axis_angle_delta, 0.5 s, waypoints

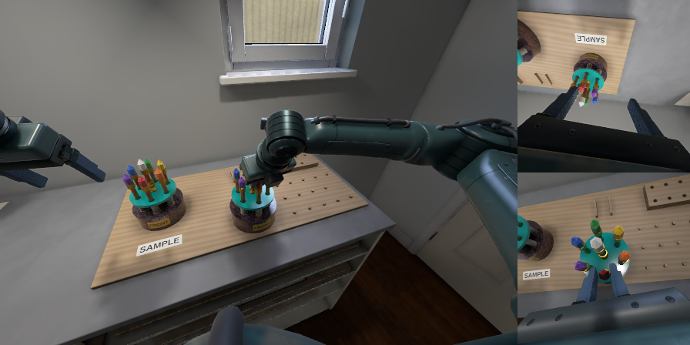R 481 -62 192, 50 15 -85, 28 -96 0, 22. L 428 306 285, 45 2 -89, -3 100 0, 90. Base. Head -8 36. Camera 116 -12 493, 80 -11 -59, -14 -99 0

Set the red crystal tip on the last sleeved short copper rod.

right position: -0.2 0.0 3.0; rotation: -0.33 -0.94 -0.07 0.1; gripper: 2.2
left position: 0.0 0.0 0.0
base: 0.0 0.0 0.0
head: -0.1 0.0
